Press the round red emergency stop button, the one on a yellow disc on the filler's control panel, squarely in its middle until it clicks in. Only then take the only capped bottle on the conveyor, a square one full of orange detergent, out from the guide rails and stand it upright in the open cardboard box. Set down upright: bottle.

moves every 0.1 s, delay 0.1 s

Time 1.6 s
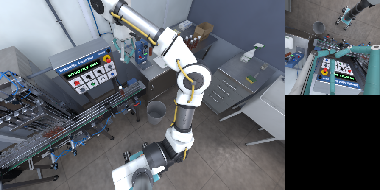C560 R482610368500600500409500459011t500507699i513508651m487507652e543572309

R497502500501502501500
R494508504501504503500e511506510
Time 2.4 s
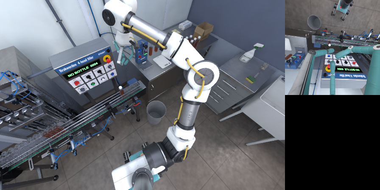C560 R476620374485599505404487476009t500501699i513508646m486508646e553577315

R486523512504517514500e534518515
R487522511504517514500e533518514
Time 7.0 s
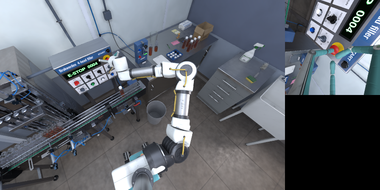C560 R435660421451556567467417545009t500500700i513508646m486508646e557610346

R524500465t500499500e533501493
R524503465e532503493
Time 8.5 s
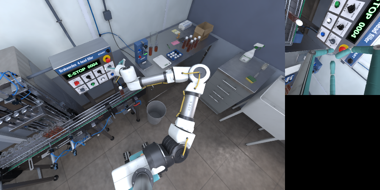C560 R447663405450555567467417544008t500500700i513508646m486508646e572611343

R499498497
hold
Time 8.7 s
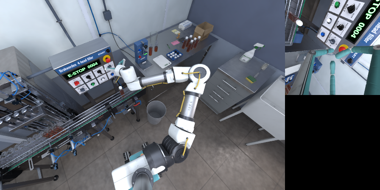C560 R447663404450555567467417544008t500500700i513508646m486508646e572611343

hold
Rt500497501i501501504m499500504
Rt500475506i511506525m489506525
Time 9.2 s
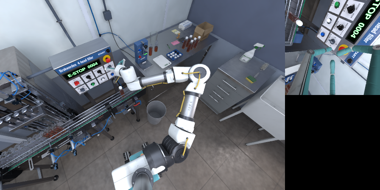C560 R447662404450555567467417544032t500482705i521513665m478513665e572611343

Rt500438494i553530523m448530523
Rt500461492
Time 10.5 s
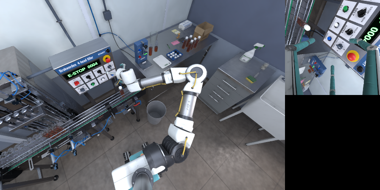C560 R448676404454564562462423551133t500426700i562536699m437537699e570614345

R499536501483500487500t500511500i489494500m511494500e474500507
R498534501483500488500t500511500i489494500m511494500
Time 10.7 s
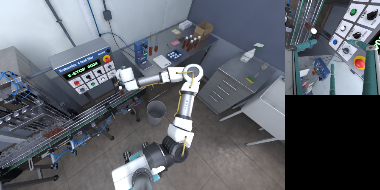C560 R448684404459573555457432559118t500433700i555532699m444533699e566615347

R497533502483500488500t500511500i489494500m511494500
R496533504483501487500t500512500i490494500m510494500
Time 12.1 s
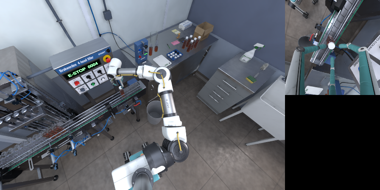C560 R447719407491599511441486579054t500467699i529516699m471517699e532628354

hold
R498505500
R498511500
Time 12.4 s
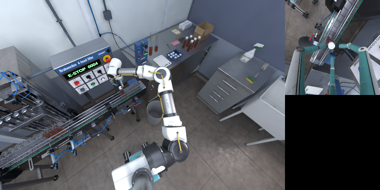C560 R447719407491599511441486579054t500467699i529516699m471517699e532628354

R497519501
R498522501
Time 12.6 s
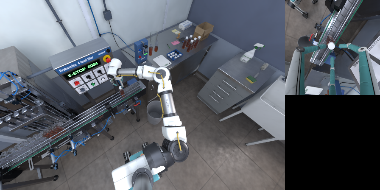C560 R447721407491599512441486580054t500467699i529516699m471517699e531629354

R498523500
R498521499500500500500e494511502
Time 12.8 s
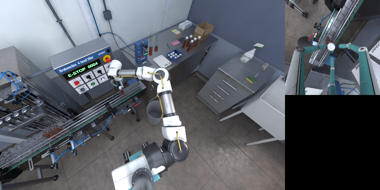C560 R446725408492599511441486580054t500467699i529516699m471517699e530631355

R499518498
R499513499
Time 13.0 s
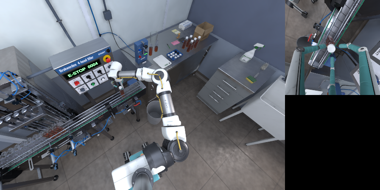C560 R446729408491599511441486580054t500467699i529516699m471517699e530633355

R500508499
hold
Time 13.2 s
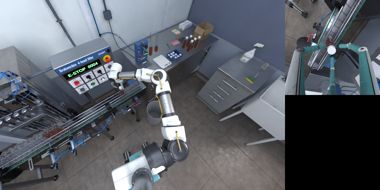C560 R446732408492599511441486580054t500467699i529516699m471517699e529634355

hold
hold
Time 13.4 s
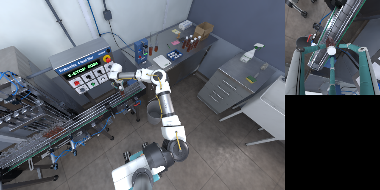C560 R446733408492599511441486580054t500467699i529516699m471517699e529635355

Rt500502500i498499500m502499500
Rt500505500i496498500m504498500
Ri496498500
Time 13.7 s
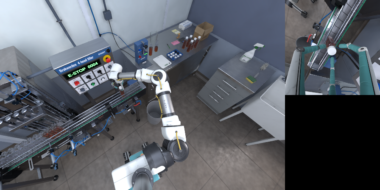C560 R446733408492599511441486580053t500467699i529516699m471516699e529635355

Rt500505500i496498500m504498500
Rt500504500i496498500m504498500
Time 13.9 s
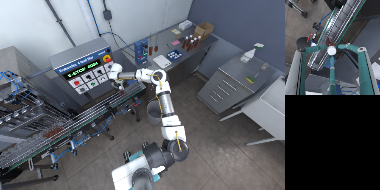C560 R446733408492599511441486580046t500471699i526514699m474515699e529635355

Rt500504500i496498500m504498500
Rt500504500i496498500m504498500
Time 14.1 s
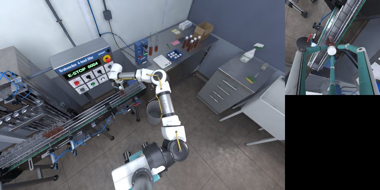C560 R446733408492599511441486580041t500474699i523513699m476514699e529635355

Rt500504500i496498500m504498500
Rt500504500i496498500m504498500
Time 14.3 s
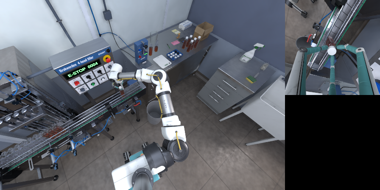C560 R446733408492599511441486580035t500476699i521512699m479512699e529635355

Rt500504500i496498500m504498500
Rt500499500i496498500m499500500
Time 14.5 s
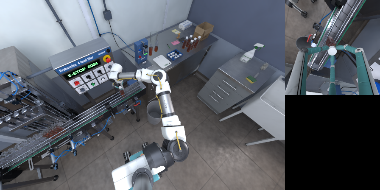C560 R446733408492599511441486580031t500478699i518511699m481512699e529635355

Rt500505498i494496498m507496498
Rt500517494i480488492m521487492
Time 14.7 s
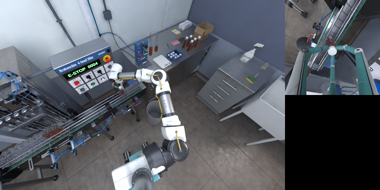C560 R446733408492599511441486580030t500479700i517510700m481512700e529635355

Rt500523492i475485489m528484489
R499497498m526485489
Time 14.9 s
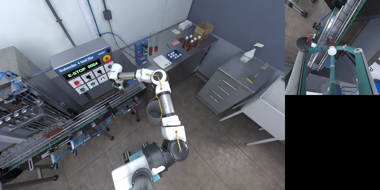C560 R446733408492599511441486580027t500480699i516509699m482511699e529635355

R499490498t500520493m525484489
R499481498
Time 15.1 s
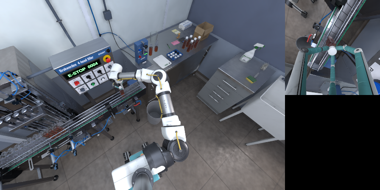C560 R446733408492599511441486580026t500481698i516509699m483511699e529635355

R500468498t500520494
R500457498t500521493i474484488m526482488
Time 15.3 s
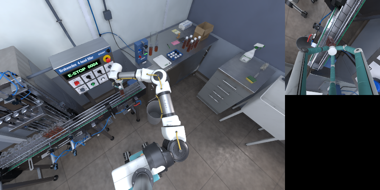C560 R446731408492599511441486580026t500481698i516510699m483511699e529634355

R500446498t500524492i470482486m530480486e501478494
R499439498t500527490i467480483m533478483e499475492
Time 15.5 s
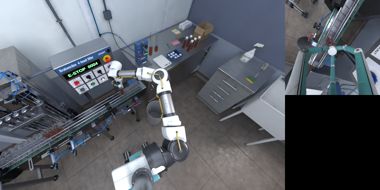C560 R446725408492599511441486580026t500481698i516510699m483511699e530631354

R499434498t500529489i465479482m535478482e498474491
R500432498i466479482e497475490
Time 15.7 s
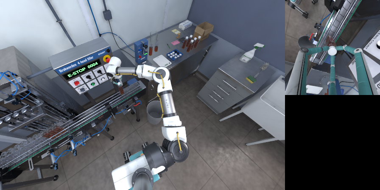C560 R446715408491599511441486580025t500481698i515510699m483511699e531626353

R505433498500502500500e499476491
R513435500500505500500e505477491
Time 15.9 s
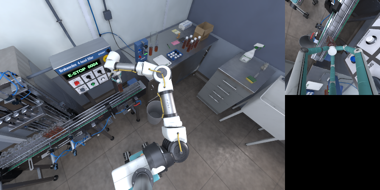C560 R446703408491599511441486579025t500481698i515510699m483511699e531621351

R527445502500507500500e516479493
R542456505499508499500e528483494
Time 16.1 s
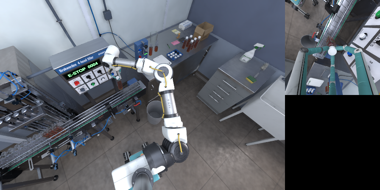C560 R448692408492599512443486581025t500481698i515510699m483511699e532617349

R555472507499509499500e539488496
R562484509499510500500e546494497
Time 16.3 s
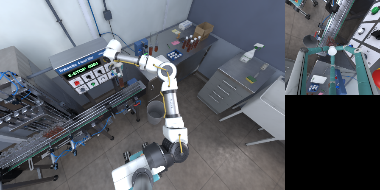C560 R454684409492599512447486583025t500481698i515510698m483511699e537613348

R565493509500511500500e549498497
R565496508500511499500e547501497
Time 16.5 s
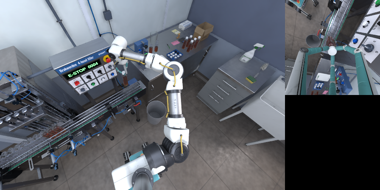C560 R465681411493599512452486586025t500481698i515510698m483511699e545611348

R564496508500512499500e545502495
R563496508499512499500e543503494
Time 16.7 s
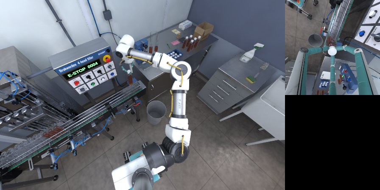C560 R476680413494599512458486590025t500481698i515510698m483511699e553611347

R563496509499513500500t500528490i467478483m535477482e541504493
R564496508499513499500e540505491
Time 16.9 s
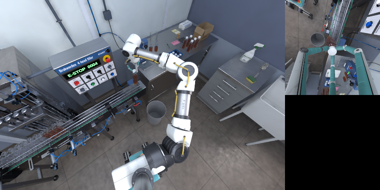C560 R487680415495599512464487592025t500481698i515510698m483511699e561611346

R564496508500513499500e539507491
R564496508500513499500e536508491
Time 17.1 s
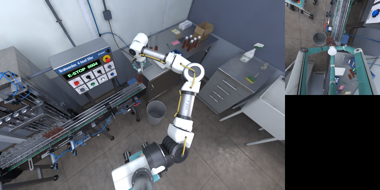C560 R498680417496599512472487595025t500481698i515509699m483510699e568612344

R564496509500513500500e535509490
R564497509499513499500e531509490
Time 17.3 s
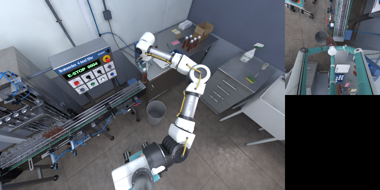C560 R510679419497599512479487597025t500481698i515509699m483510699e575613342

R564497509499513499500e529511491
R564496509499513499500e528515492
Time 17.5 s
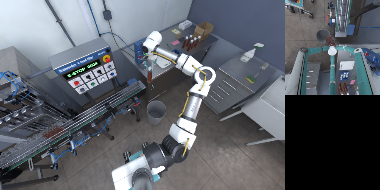C560 R521679421498599512487488598025t500481698i515509699m483510699e581614340

R564496508500513499500e528520494
R564496508500513499500e525518494
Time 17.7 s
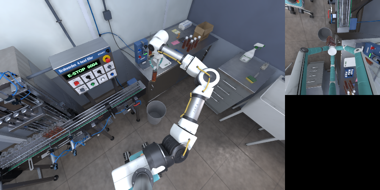C560 R532679423499599511495489599025t500481698i515509699m483510699e586616339

R564496508500512499500e521515494
R564496509500512499500e517511494
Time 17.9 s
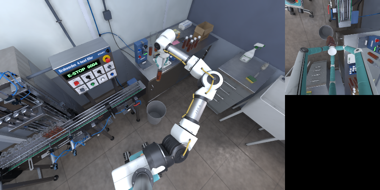C560 R544679425500599511502489599025t500481698i515509699m483510699e590620338

R564496509500511500500e514509495
R564496509500511500500e511508496
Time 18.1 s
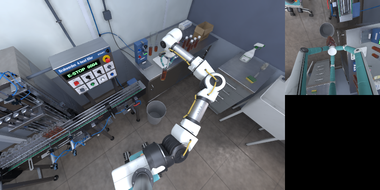C560 R555678427501599511509489599025t500481698i515509699m483510699e594622336

R564496508500510499500m534476482e507507498
R562496508500510499500e503507500
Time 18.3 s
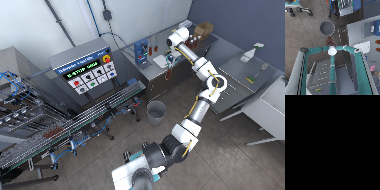C560 R566678429501599511516489598025t500481698i515509699m483510699e596623335

R557496507500508499500e500506502
R550496506500507499500e496504505
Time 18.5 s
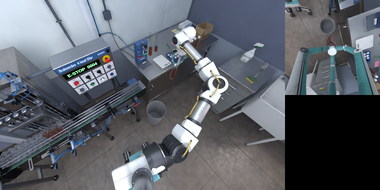C560 R577678431502599510522489597025t500481698i515509699m483510699e597624334

R540497504500505499500e495504505
R529497502500504499500e493502506
